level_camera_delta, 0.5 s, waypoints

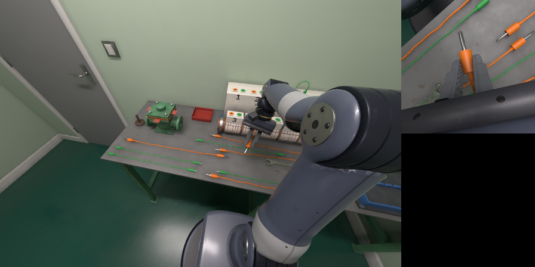R 212 455 355, -20 93 -30, -83 0 55, 16. Base. Head 12 48. Camera 1453, 0 74 67, 100 0 0

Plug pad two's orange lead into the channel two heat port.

R517359564558499463484 B500500500
